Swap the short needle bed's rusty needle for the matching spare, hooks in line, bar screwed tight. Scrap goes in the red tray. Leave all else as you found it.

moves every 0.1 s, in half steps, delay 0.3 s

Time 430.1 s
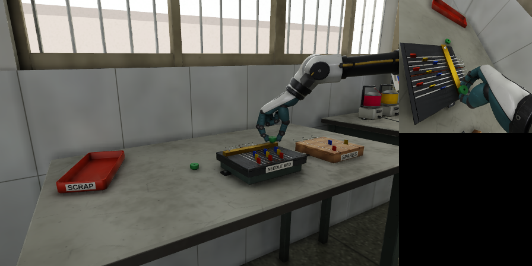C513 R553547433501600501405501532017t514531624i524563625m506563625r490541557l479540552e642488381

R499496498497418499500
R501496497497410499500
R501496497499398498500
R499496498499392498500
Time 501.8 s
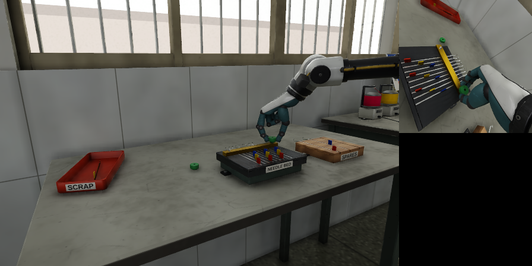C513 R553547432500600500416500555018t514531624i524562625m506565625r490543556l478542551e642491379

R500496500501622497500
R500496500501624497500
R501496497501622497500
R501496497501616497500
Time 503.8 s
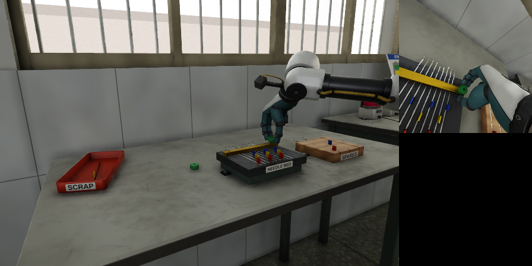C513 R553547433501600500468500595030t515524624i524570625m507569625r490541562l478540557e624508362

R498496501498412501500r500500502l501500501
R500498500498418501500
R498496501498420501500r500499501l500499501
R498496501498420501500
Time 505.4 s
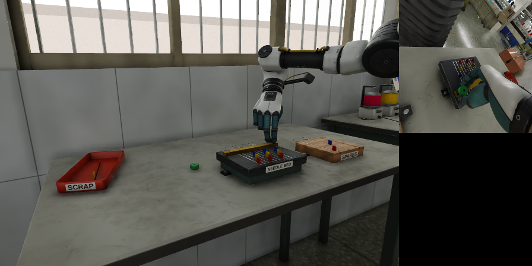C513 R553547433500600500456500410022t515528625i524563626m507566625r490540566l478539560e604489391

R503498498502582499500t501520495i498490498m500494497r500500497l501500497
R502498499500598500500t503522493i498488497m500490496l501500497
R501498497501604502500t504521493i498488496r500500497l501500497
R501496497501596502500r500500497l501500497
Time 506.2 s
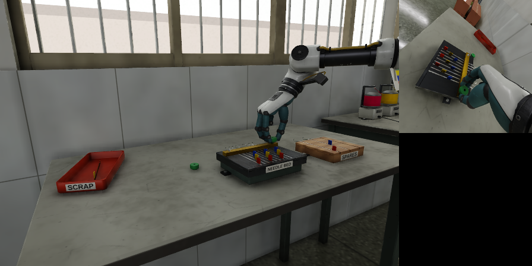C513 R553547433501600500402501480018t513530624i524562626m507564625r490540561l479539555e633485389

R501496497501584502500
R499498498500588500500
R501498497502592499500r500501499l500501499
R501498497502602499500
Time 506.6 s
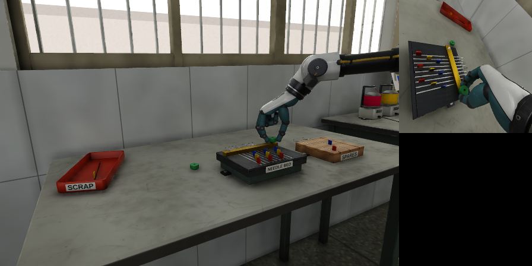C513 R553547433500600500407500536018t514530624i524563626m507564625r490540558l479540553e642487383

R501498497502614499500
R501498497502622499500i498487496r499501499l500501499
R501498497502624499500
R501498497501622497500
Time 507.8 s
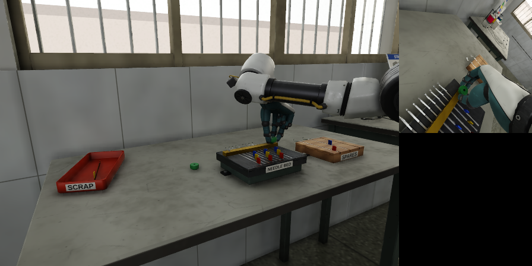C513 R553547433500600500576500565020t515528625i525563626m507564625r490542556l478542551e593509361

Rt500497500i499505500m500504500l501498505
Ri499502500m500501500r500499507l500499504
R502496499500496500500l500499503
R502496499502488499500r500499504l501498503
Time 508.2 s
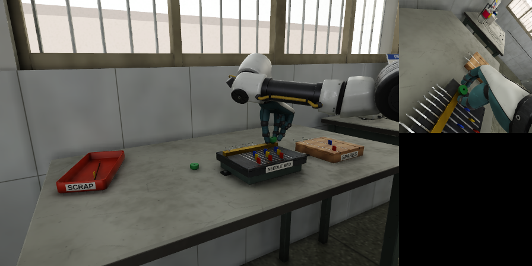C513 R553547432500600500579500561031t515524625i524570626m507570625r490541558l478541552e590508361

R502498499502470499500r500500502l501498503
R499498498500446500500i500499500r500500502
R501496497500422500500
R501496497500400500500r500500501l500501501
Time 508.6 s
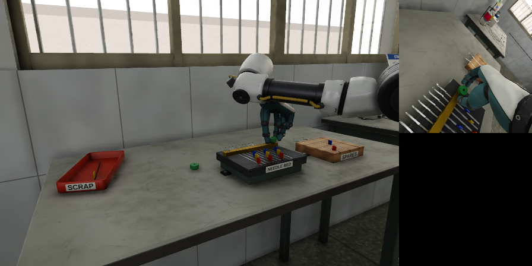C513 R553547433500600500576499565032t515523625i523571626m507570625r490540564l479539557e591508361

R502496499500388500500
R502496499500380500500l500501501
R501496497501380502500
R498496497499378503500
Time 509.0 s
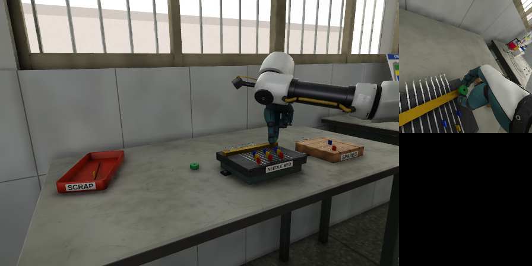C513 R553547433501600500528500596031t515523625i523570626m507570625r490540566l479539558e605511358

R498496497498386501500
R499496498498396501500
R497496499498404501500
R497496499498412501500
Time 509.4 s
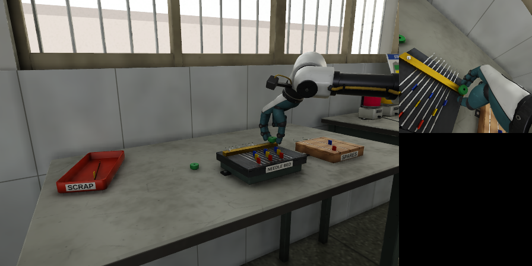C513 R553547433501600500447500585031t515523625i523570626m507570625r490540566l479539559e631504366

R498496501498418501500
R500498500498420501500
R500496500498420501500
R500496500500418500500
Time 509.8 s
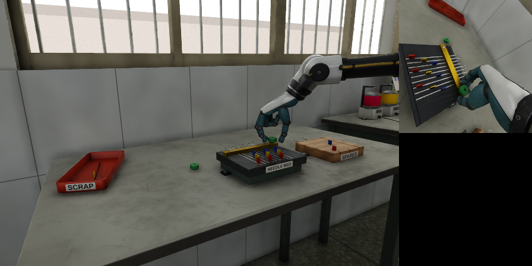C513 R553547432501600500406501535031t515523625i523570626m507570625r490540566l479539559e642490380

R498494501500416500500
R497496499500408500500
R497496499500398500500
R498496497498398501500
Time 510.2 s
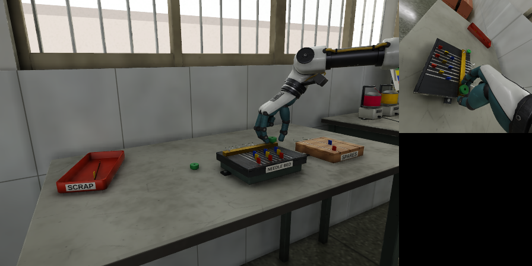C513 R553547433501600501402501480031t515523625i523570626m507570625r490540566l479539559e637485388

R498496497499410498500t500504500i500496500m499497500
R500496496499432498500t500507500i500493500m499495500
R500496496499456498500t500507500i500493500m500495500
R503496496501484497500t500506499i500494499m500495500
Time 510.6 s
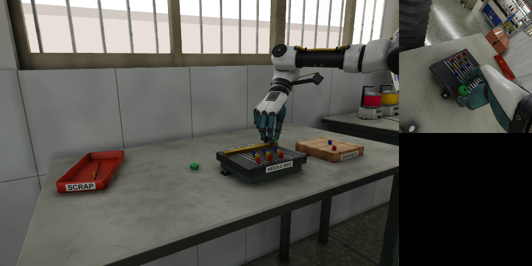C513 R553547433499600500436500423031t515523625i523570626m507570625r490540566l479539559e616489391

R503496496502508499500t500501499i500497499m500495500
R503496498502536499500t500508498i500495499m500498499
R502498499502562499500t501516496i499493498m500496498r500500498l500500498
R502498499502584499500t502522493i498490497m500493496r500500497l501500497
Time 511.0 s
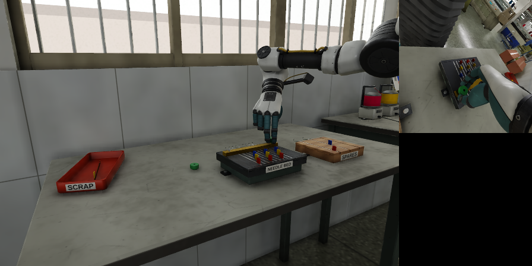C513 R553547433500600500457500410021t516528625i524563626m506564626r490540566l479539559e602488391

R502496499500598500500t503522493i498489496m499491496
R501496497501602502500i498488496r500500497l501501497
R501496497501594502500r500500497
R501496497501586502500l500500498
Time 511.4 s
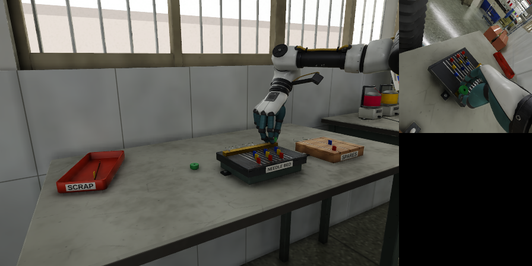C513 R553547433501600501422501438018t514530624i524563626m506564625r490540564l479539557e617489390

R499496498501582502500t504520493r500500497l500500498
R499496498501580502500
R499496498501582502500t505520493r500501497l500501498
R499496498503584501500t504514496i498490497m500493497l500501498
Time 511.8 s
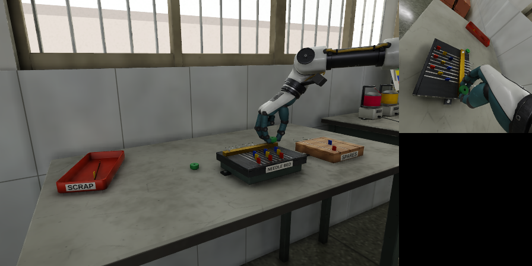C513 R553547433501600500400501497017t514531624i524562626m506564625r490540561l479540554e637485387

R499496498502588499500
R499496498500592500500t503517495i498489496m500492497r499501499l500501499
R499496498500602500500t503519494i497487496
R499496498502614499500t503520493m500491496r500501499
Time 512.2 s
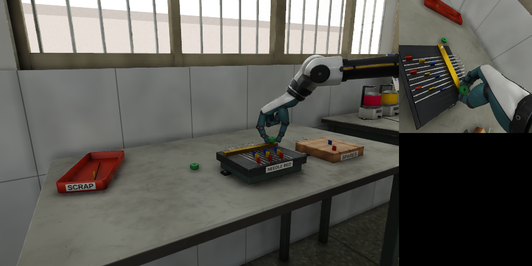C513 R553547433500600500414500552018t515531624i524563626m506564625r490541557l479541552e642490379

R499496498502620499500r500501499
R500496500501622497500
R500496500501622497500
R500496500501618497500t502517495i498488496m500493497r500501499
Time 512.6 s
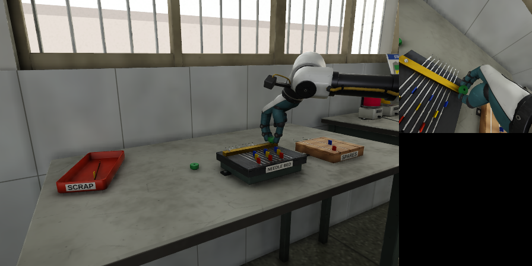C513 R553547433499600500470500595018t516531624i524563626m506563625r490542556l478542551e630505365

R501496497502602499500t501514496i499490497m500495498
R501496497502586499500t501511497i499492497m500496498
R501496497500560500500t501504499i499498499m500499499
R501496497499534498500t501500500i499502500m500501500r500499500
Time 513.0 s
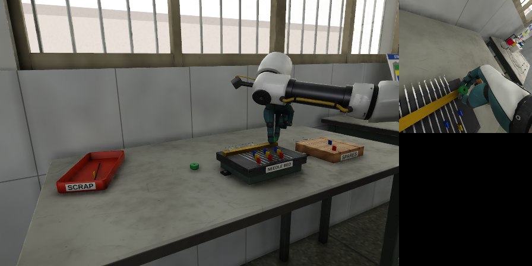C513 R553547433500600500550500586018t516530625i524563626m506563625r490543556l478542551e603511358

R501496497500508500500t501497500i499504500m500503500
R501496497500484500500t501496500i500505500m500505500
R502496499500456500500t500495500i500507500m500507500r500498503l500498504
R502496499500430500500t499497500i500505500m500503501r500499506l500499503
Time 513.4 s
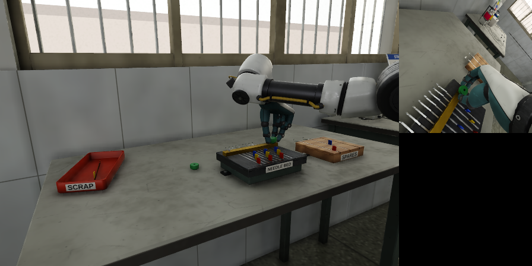C513 R553547433500600500578499562021t516528625i524564626m506564625r490542556l478542551e591508361

R501496497500408500500i500502500r500499505l501498506
R501496497500392500500i500499500
R501496497500382500500r500501504l500500503
R501496497500378500500l500500502
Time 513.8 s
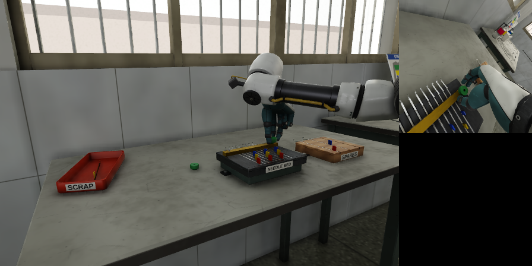C513 R553547433500600500552500585032t516524625i523571626m506570625r490541560l478540554e598510359

R501496497501378502500r500500502l500500502
R499496498499380503500r500499502
R498496497498392501500
R496496497498402501500
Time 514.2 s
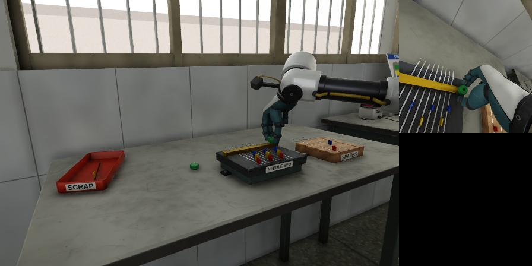C513 R553547433501600500474500597031t515524625i523570626m506570626r490541564l479539558e621509361

R496496497498408501500
R498496501498416501500
R500496500498420501500
R498496501498422501500
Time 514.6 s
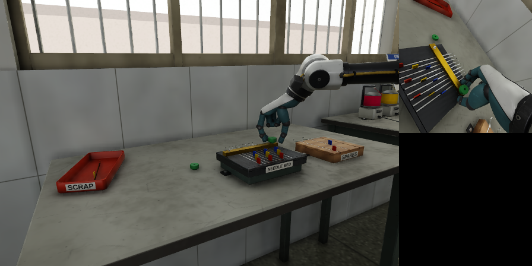C513 R553547432501600500415501553031t515524625i523570626m506570626r490540566l479539559e640494375

R498496501498420501500
R497494499500418500500
R499496498500410500500
R499496498500402500500
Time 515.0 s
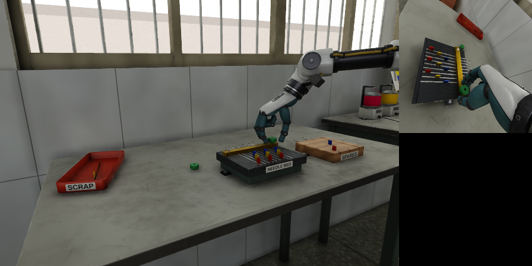C513 R553548433501600500400501507031t515524625i523570626m506570626r490540566l479539559e640485386

R496496497498398501500
R496496497498404501500
R498496497499422498500t500506500i500494500m500494500
R500496496501446497500
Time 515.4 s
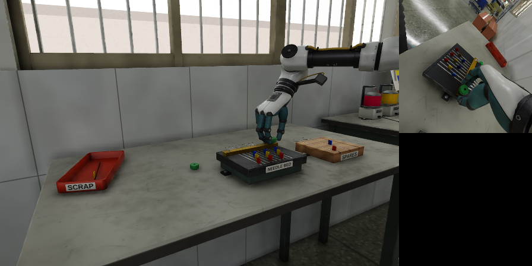C513 R553547433501600501415501448031t515524625i523570626m506570626r490540566l479539559e625487390

R503496496501468497500t500506500i500493500m500494500
Rt500501499i500498499m500499499
R503496496t500508497i500496498m500497498r500500499l500500499
Rt501515495i499492497m500494497r500500497l500500497
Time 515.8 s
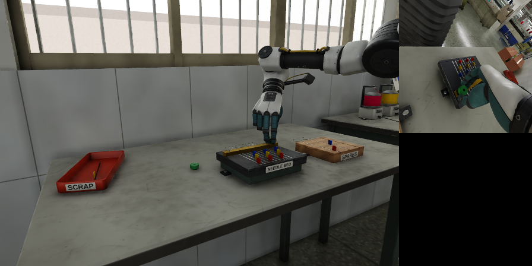C513 R553547433500600500457500410022t516527625i524565626m506564626r490540566l479539559e604489391

Rt501520494i499490497m500491497l501500497
Rr500500497
R502494495500508500500r500500497l501501498
R503494496500518500500t502519494l500500498
